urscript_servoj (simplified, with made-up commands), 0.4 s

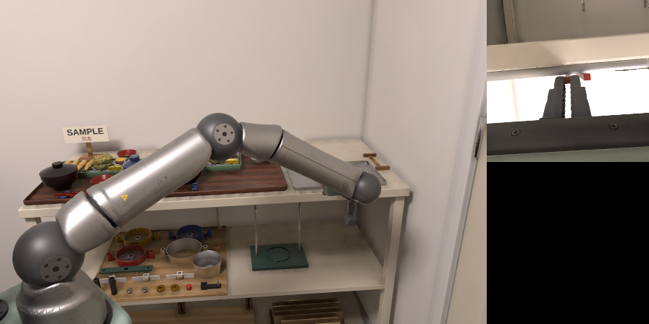R joints 12 62 -27 64 98 80 62, 773 -130 846, 59 71 -37, -77 64 0, 6. Torso joints 383. Base. Camera -138 -672 1333, 66 65 -37, 69 -72 -4
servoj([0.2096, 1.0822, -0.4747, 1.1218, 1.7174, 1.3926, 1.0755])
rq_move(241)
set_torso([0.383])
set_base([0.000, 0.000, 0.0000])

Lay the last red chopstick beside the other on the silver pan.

servoj([0.2108, 1.0851, -0.4728, 1.1193, 1.7173, 1.3914, 1.0750])
rq_move(206)
set_base([0.000, 0.000, 0.0002])
